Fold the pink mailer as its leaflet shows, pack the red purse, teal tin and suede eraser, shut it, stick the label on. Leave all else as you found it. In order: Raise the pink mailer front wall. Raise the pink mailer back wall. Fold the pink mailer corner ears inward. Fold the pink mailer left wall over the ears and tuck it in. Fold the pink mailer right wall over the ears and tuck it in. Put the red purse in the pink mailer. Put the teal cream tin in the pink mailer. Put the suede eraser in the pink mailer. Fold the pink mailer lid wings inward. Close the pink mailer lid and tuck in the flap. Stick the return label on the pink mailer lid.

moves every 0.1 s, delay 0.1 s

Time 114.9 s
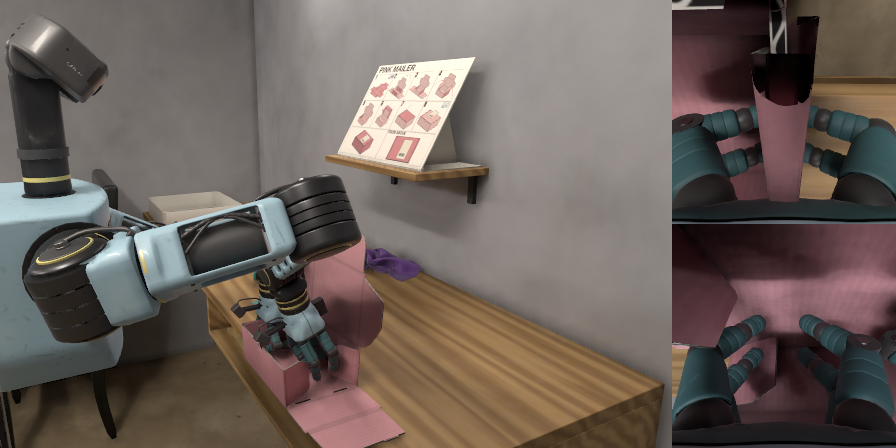C514 R491624483529594516452500588026t518477631i519520630m481519630r481473631e494536410 L467632510501600500453500588004t519510607i519489607m481490607r481510606e401585547

R492459484499499503500t501500500m500502501r500504500
R494450479497500506500t500496501i500507502m500508502r500498502
R501457467494500511500r500496501e501481459
R507471454491500516500e502491451
R510492449490500518500r500498500e504502452
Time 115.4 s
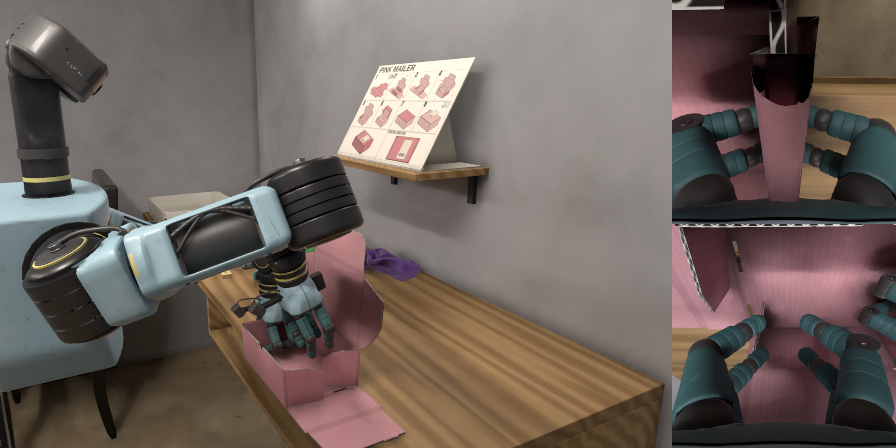C514 R489608475523596513452500588031t518476631i519523631m481523631r481475631e494530401 L467632510501600500453500588004t519510607i519489607m481490607r481510606e401585547

R510509453491500517500r500500499
R507530467493500512500r500501500
R504543484
R501543505
R497534522
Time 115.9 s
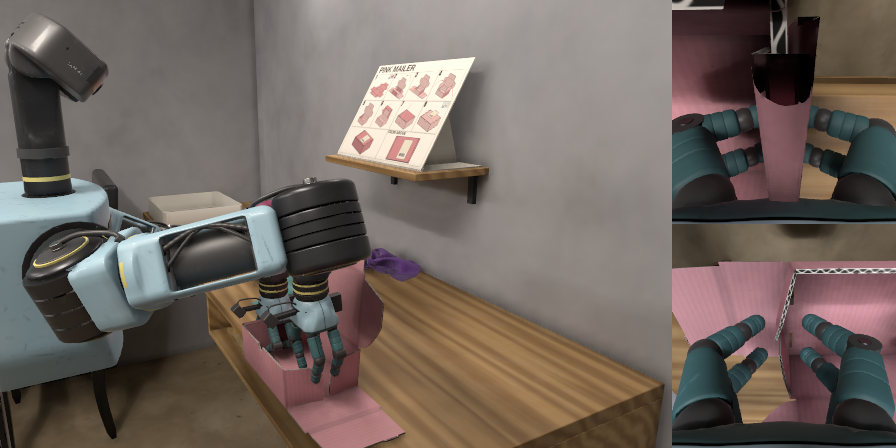C514 R491613461507600505452499587033t518475631i519524631m481525631r481475631e495533387 L467632510501600500453500588004t519510607i519489607m481490607r481510606e401585547

R490522534e500509540
R482513539e497505543
R473506535e495501539
R466501528
R466499517
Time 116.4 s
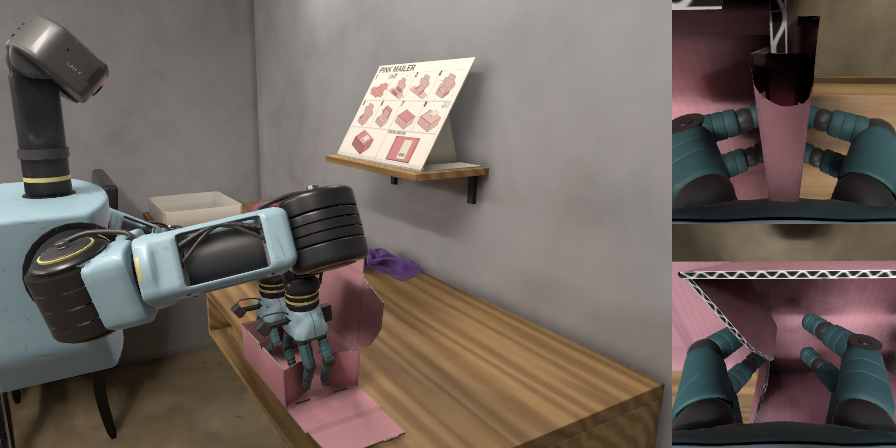C514 R485623473506600503452500588034t518475631i519524631m481525631r481475631e496538401 L467632510501600500453500588004t519510607i519489607m481490607r481510606e401585547

R471497509
R490487503
R509473501
R520457498
R523449492500500501500e499478474
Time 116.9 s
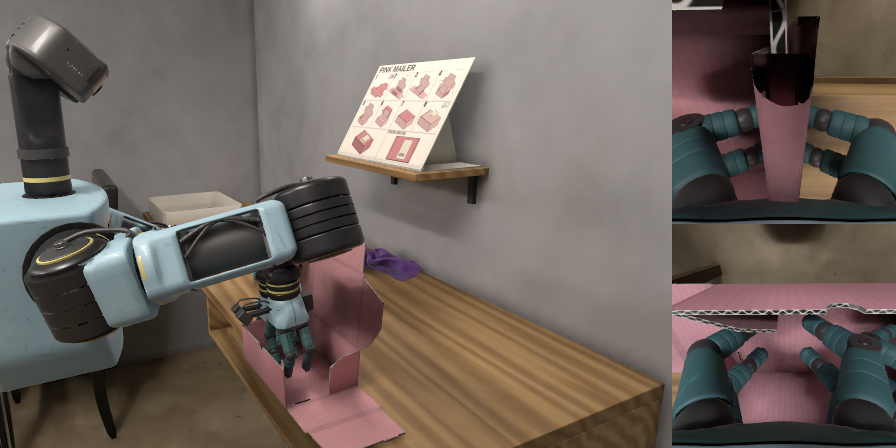C514 R479617476507600504452500588034t518475631i519524631m481525631r481475631e494536406 L467632510501600500453500588004t519510607i519489607m481490607r481510606e401585547

R523457474500500503500e500482459
R525471455501500505500e501491441
R528485440501500507500e500502427
R529492435501500507500e496509424
R523496446501499506500e494511439
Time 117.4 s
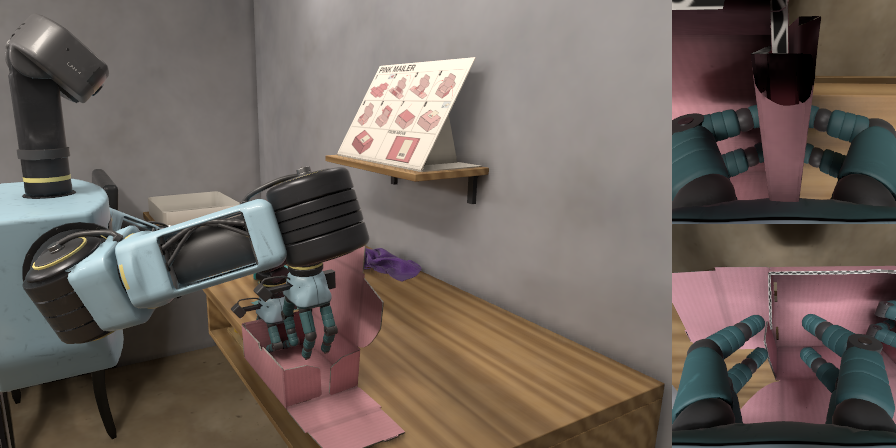C514 R488603462501600505452496587033t518475631i519524631m481525631r481475631e495531388 L467632510501600500453500588004t519510607i519489607m481490607r481510606e401585547

R515498463e494509459
R508500481e496504479
R504501492499500501500
hold
hold
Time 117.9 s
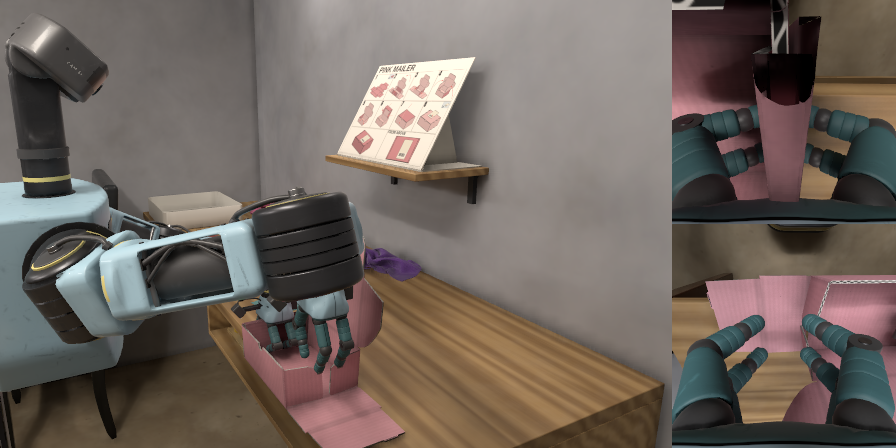C514 R493602450497600507451493587033t518475631i519524631m481525631r481475631e493533372 L467632510501600500453500588004t519510607i519489607m481490607r481510606e401585547

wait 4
R502501502
hold
R502501502
hold
hold
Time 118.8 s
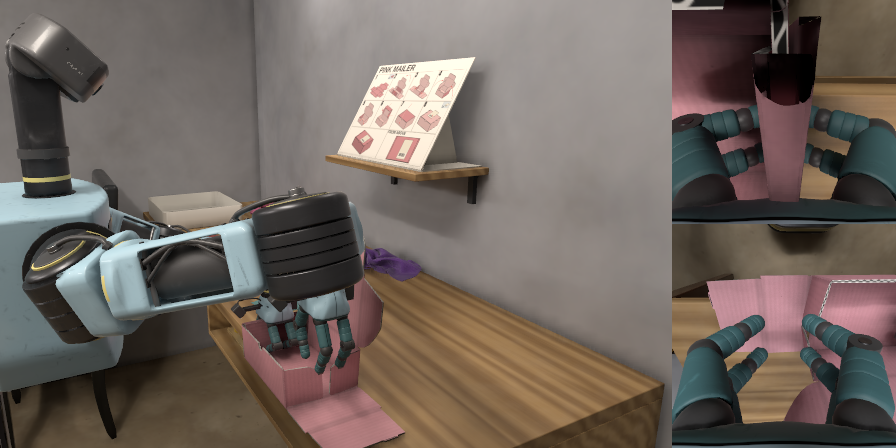C514 R493602450497600506451493587033t518475631i519524631m481525631r481475631e493533372 L467632510501600500453500588004t519510607i519489607m481490607r481510606e401585547

Rt500498500i500503500m500502500r500498500
Rt500488503i500513503m500512503r500488503
Rt500475503i500523503m500522503r500478503
Rt500466500i500534500m500534500r500466500
Ri500531497m500532497r500469497
Rt500484497
Rt500492498
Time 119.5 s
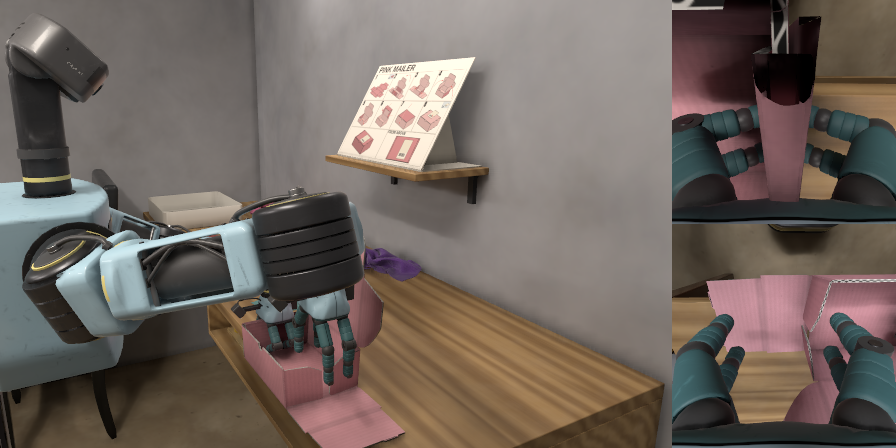C514 R493603450497600506451493587089t518445634i519551634m481550634r481450634e493533372 L467632510501600500453500588004t519510607i519489607m481490607r481510606e401585547

Rm500504499
hold
R502505493506500503500t500512500i500488500m500488500r500512500
R502514479517499507500i500488500 L501513501
R502522464527498511500t500510500i500489500m500489500r500512500
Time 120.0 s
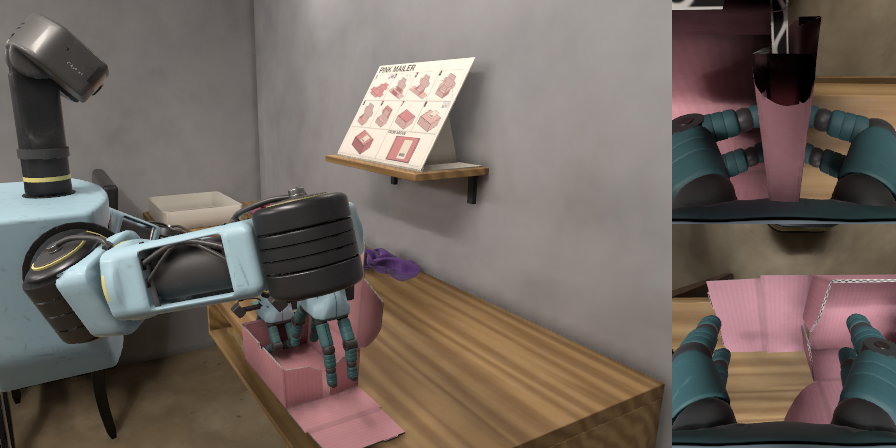C514 R493603450497600507451492587110t518437632i519563631m481564631r481437631e493534371 L467632510501600500453500588004t519510607i519489607m481490607r481510606e401585547

R501527455534498513500t500510499i500490499m500490499r500511499
R501529452536498514500t500510499i500489499m500489499r500511497
R501530452537498514500t500510495i500489495m500489495r500512492
R503532455534498512500t500512486i500487487m500487487r500511489
R504535461530499510500t500506491i500494491m500493491r500506491
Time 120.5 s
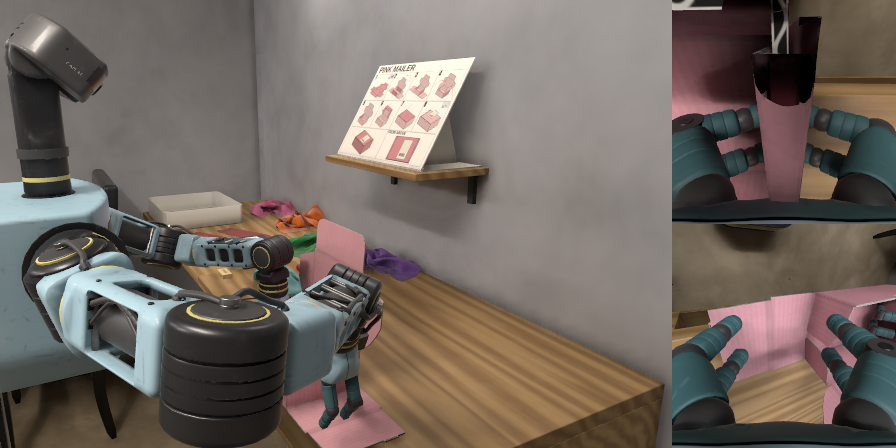C514 R493612434479586547454449573073t518456630i519545630m481545630r481457629e475550340 L467632510501600500453500588004t519510607i519489607m481490607r481510606e401585547

R504538471521499507500t500505492i500495492m500495492r500505493
R504543482512500504500t500501500i500498500m500498500r500502499
R504538491t500504499i500493499m500493499r500506499
R503528496t500501499i500498499m500498499r500502499
R502515499t500504498i500494498m500494498r500506498
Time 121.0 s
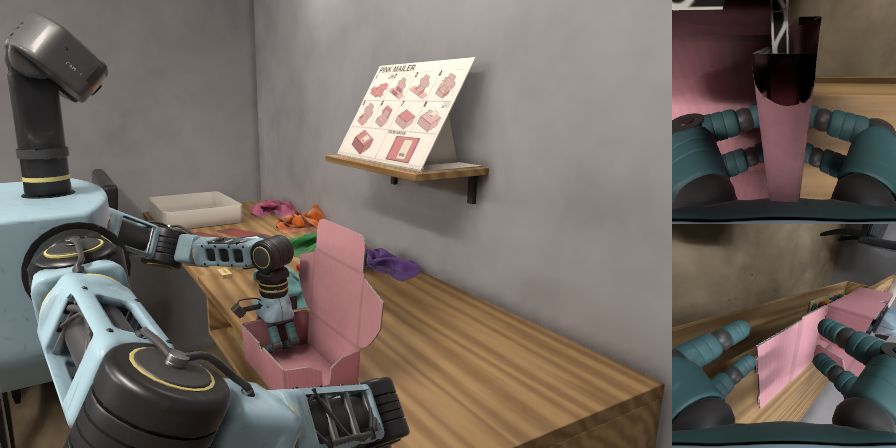C514 R493625424471567569460426554056t518464620i519536621m481536621r481464620e467555334 L467632510501600500453500588004t519510607i519489607m481490607r481511606e401585547

Rt500506498i500491497m500491497r500509497
Rt500498500i500504500m500504500r500497500
Rt500497500i500505499m500505499r500495500
Ri500506499m500506499r500493500
R501501502500500500500
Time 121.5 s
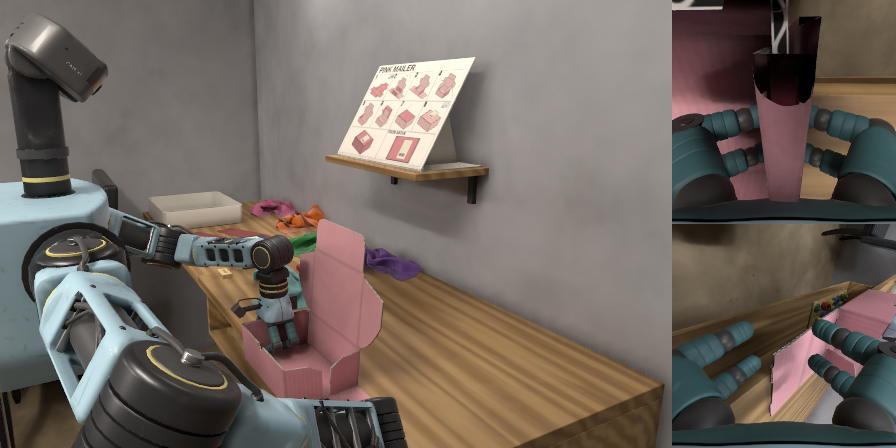C514 R494630423471566569460426554048t518467618i519531619m481531619r481470618e468555334 L467632510501600500453500588004t519510607i519489607m481490607r481511606e401585547

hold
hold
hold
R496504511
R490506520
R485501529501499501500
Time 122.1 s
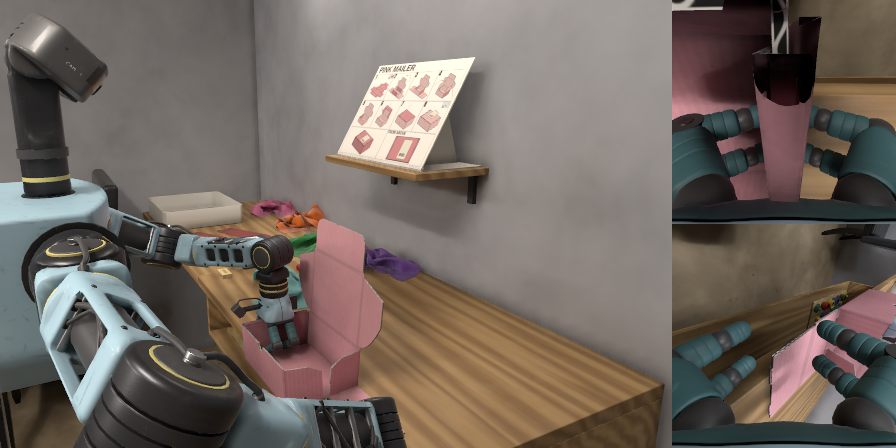C514 R493630424471566569460426554054t518465618i519535618m481535618r481465618e468555334 L467632510501600500453500588004t519510607i519489607m481490607r481511606e401585547

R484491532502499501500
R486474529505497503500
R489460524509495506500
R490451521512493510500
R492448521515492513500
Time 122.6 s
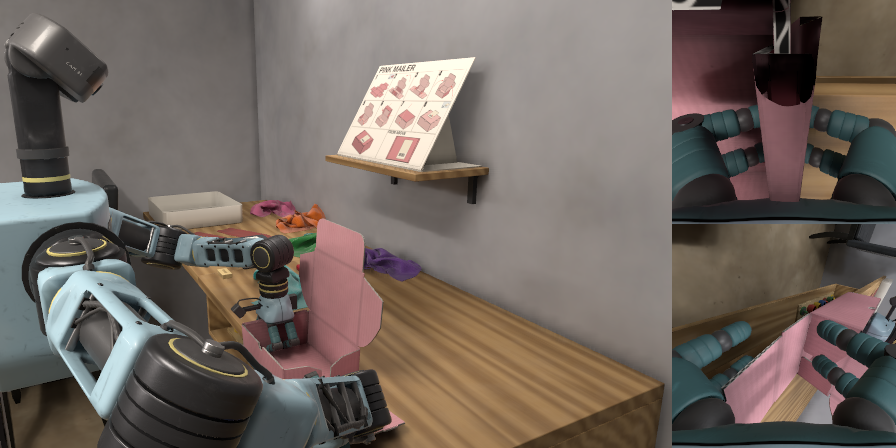C514 R487623434466561572461422548054t518465618i519535618m481535618r481465618e471555337 L467632510501600500453500588004t519510607i519489607m481490607r481510606e401585547

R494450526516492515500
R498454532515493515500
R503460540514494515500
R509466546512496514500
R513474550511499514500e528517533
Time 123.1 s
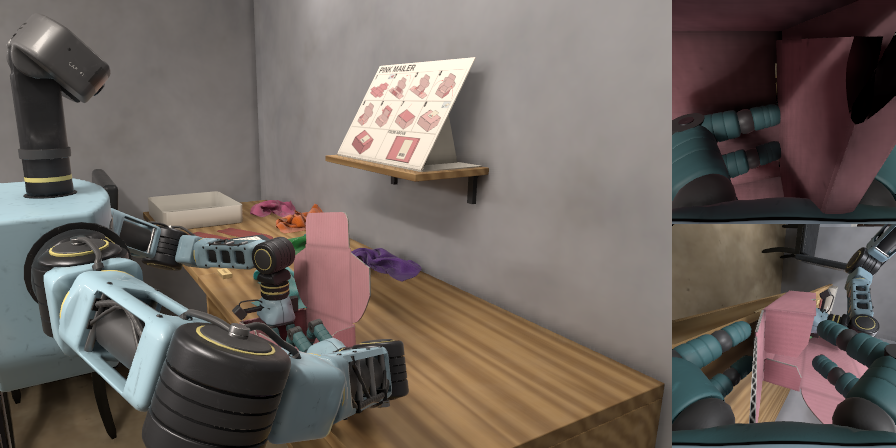C514 R486604446450539577473408529054t518465618i519535618m481535618r481464618e476554341 L468633510501600500453501588003t519511608i519491604m481492604r481512608e401585547

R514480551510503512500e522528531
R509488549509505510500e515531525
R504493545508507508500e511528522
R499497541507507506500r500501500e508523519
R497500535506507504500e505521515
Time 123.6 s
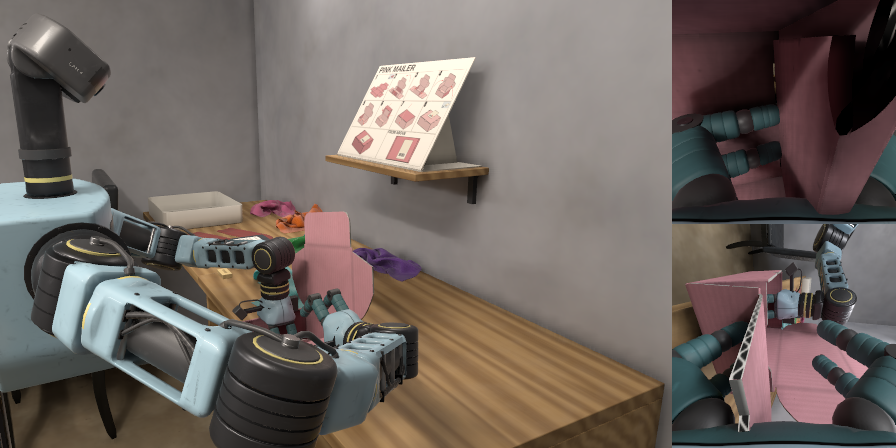C514 R490597464448522583488403519054t518465618i519535618m481535618r481464618e485561353 L468633510501600500452501588004t519511608i519491604m481492604r481512608e401585547

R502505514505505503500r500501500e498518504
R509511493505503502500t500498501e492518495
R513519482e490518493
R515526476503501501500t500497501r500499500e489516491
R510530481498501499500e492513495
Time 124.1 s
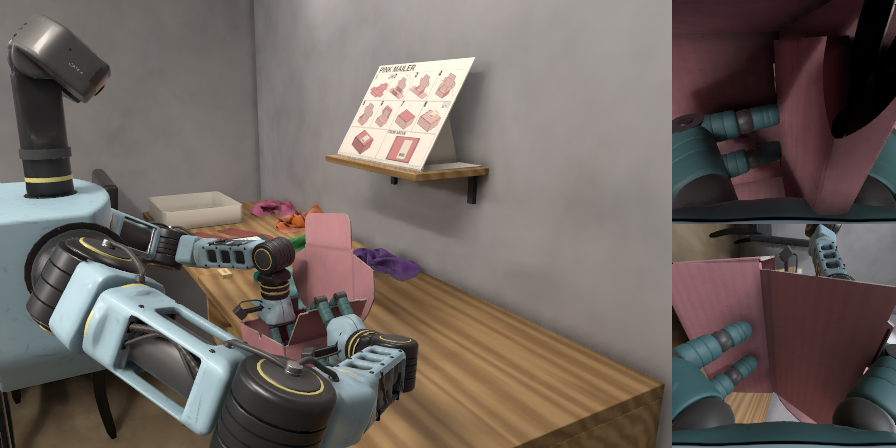C514 R493599466452516586492401514054t518465618i519535618m481535618r481466618e485568354 L468633510501600500453500588004t519511608i519491604m481492604r481512608e401585547

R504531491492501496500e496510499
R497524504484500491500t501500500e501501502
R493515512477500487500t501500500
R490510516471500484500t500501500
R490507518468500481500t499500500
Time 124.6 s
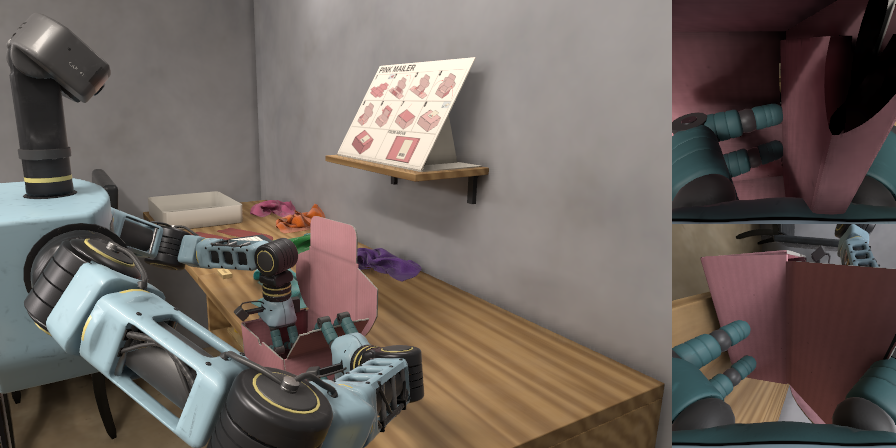C514 R494608463453532582484405528055t519465618i519536618m481535618r481465618e483570353 L468633510498600504453495588004t519513609i519493605m481493605r481514609e403585546

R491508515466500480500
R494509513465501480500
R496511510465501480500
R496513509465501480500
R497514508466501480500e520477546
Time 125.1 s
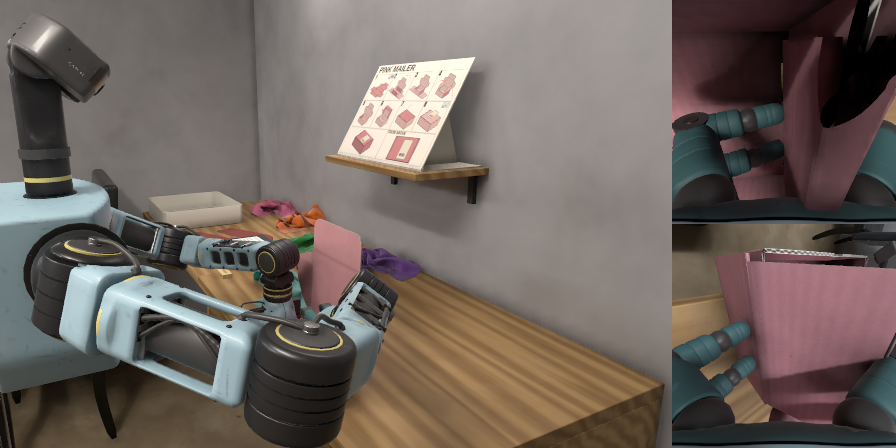C514 R491611467466574558464433565055t518465618i519536618m481535618r481465617e490562361 L468633510497600507453492588005t519514609i519493605m481493605r481515609e404584545

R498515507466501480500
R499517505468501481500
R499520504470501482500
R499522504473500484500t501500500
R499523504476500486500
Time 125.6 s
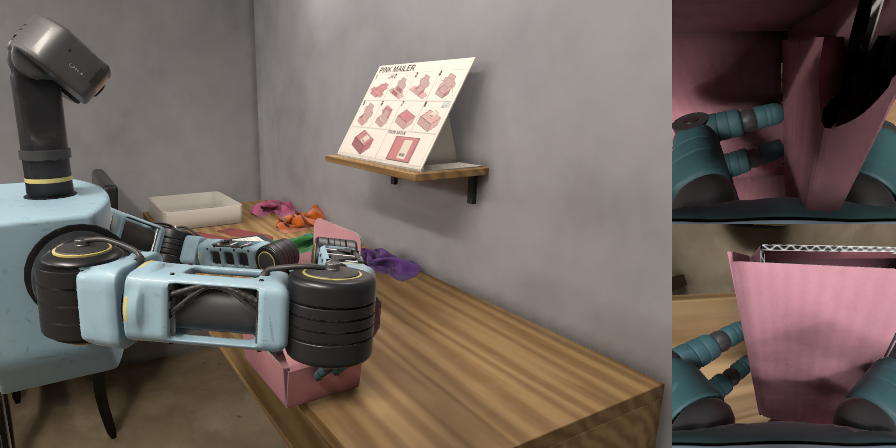C514 R491617468488597520453477585055t518464618i519535618m481535618r481464618e497554380 L468633510497600507453493588005t519514609i519493605m481493605r481515609e404585546

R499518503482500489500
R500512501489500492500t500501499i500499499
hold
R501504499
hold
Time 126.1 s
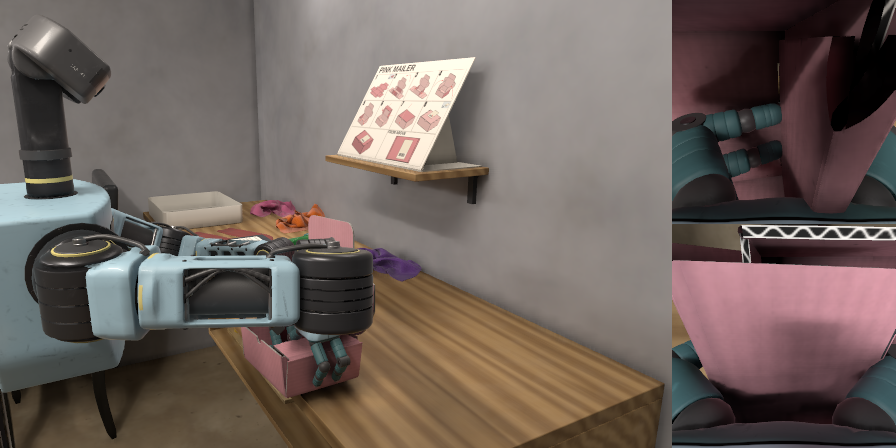C514 R490622469500600501451499587053t519465617i519534617m481535618r481465618e498553394 L468633511499600503453497588004t519512608i519492605m481492605r481513608e402585546

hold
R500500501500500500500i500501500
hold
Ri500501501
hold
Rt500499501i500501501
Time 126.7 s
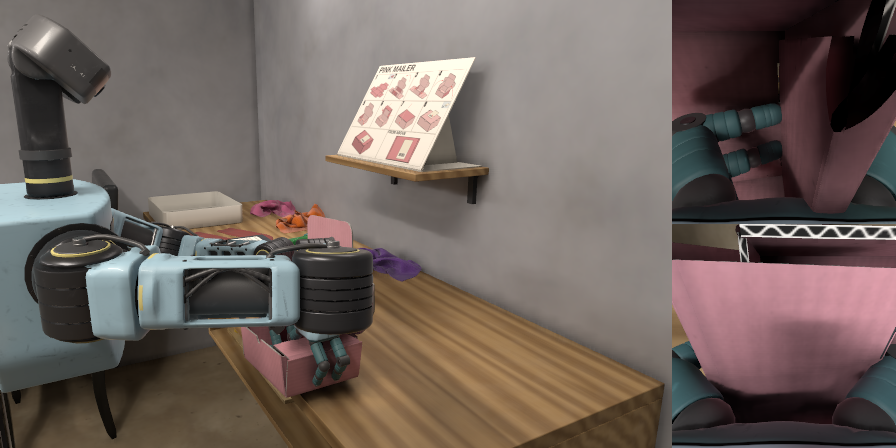C514 R490622469499600501451499587053t519465617i519534617m481535618r481465618e498553394 L468633511499600503453497588004t519512608i519492605m481492605r481513608e402585547

R500500500500500500500
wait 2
Rr500499500
hold
Rt500493510i500505511m500505511r500494512 L499507500t500497498i500501500m500501500r500496497
Rt499492513i500506513m500506513r500493513 L499504499t500499500i500500501m500501500r500499500
Rt499493512i500508513m500507513r500492513 L499502500t500502500i500498500m500498500r500502500
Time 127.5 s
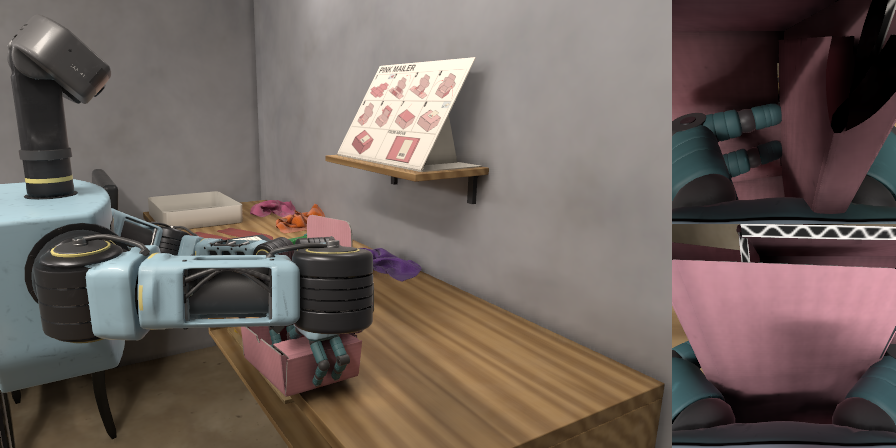C514 R490621469499600501451498587059t519462621i519537620m481537620r481463620e498553394 L468633510499600502453498588004t519512608i519492605m481492605r481513608e402585547

Rt499497507i500505508m500505508r500493508 L499499500t500503500i500497500m500497500r500503500
L499498501
Rt500502500i500493501m500495501r500505501 L498498501
Rt501507499i500486499m500487499r500515499 Lr500499499
Rt501506498m500487498r500515498 L499501500t500498499r500498499
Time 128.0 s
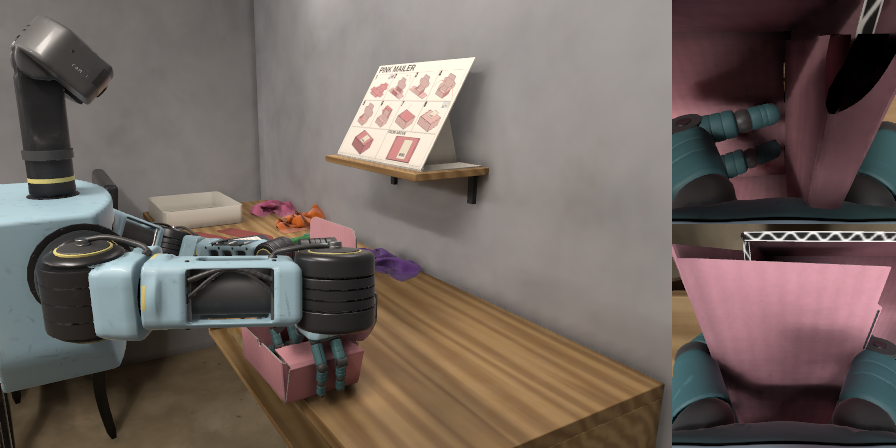C514 R491622469499600501451499587077t518454633i519547633m481546633r481452633e498553394 L468633510499600502453498588012t519517609i519489605m481490605r481518609e402585547

Rt500505498i500491498m500491498r500509498 L499503499
Rt500502499 L499507499t500497498r500497498
R500496499499500500500 L499509500r500496498
R500486498m500499500 L499510500t500496498
R501475498 L499510500t500496498r500496498
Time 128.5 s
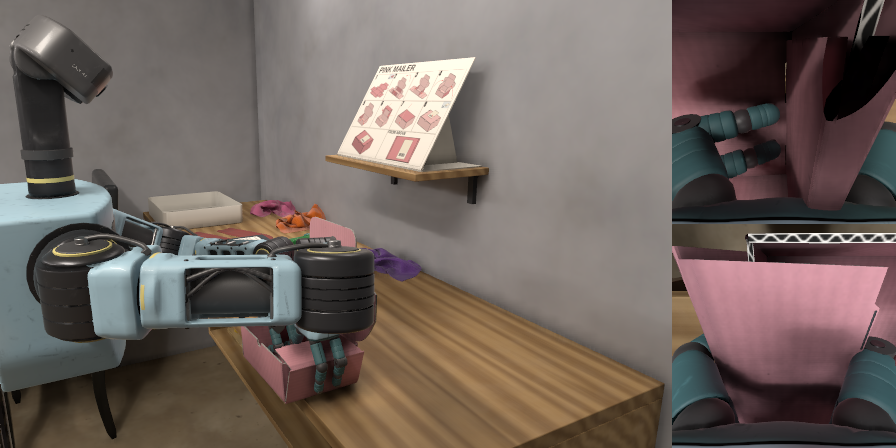C514 R490621469499600501451499587058t518461631i519535631m481535631r481464631e498552394 L468633510499600502453498588012t519517609i519489605m481490605r481518609e402585547

R501466498t500496498i500509498m500510498r500491498
R501460499501500500500i500511498m500511498r500490497 Li500499501r500496499
R501455498503500502500i500511498m500511498r500491497 L500509498
R502451498506500503500m500503500r500494498 Lm500499502
R502449498508500504500i500501500r500499500e498482483 Li500498502m500498502r500498500
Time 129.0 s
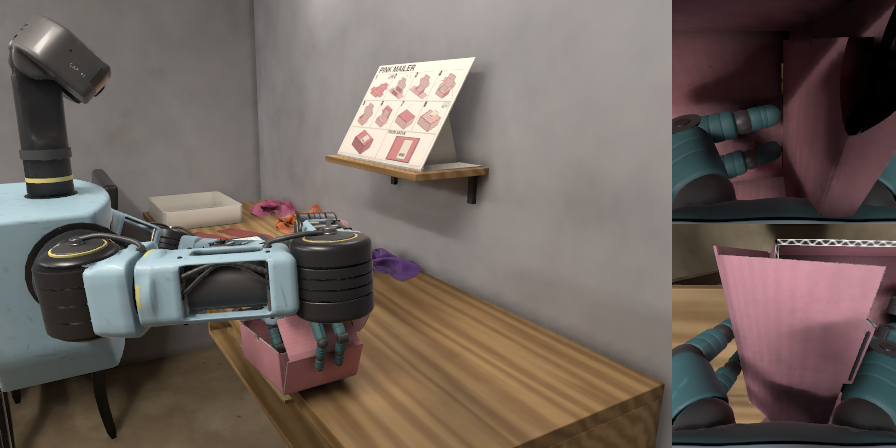C514 R491608469499600502452498587071t519457629i519544629m481544629r481456629e498548392 L468633511500600500453500588009t519515607i519490603m481490603r481516607e401585547

R505451492511500506500i500497500m500498500r500502500 Li500498503m500498503
R510458482515500509500i500497501r500503501 Lt500498501
R518468467521500512500m500499500 Lr500499501
R527478453527500515500 Li500497504
R529487449527500515500 Lm500497504
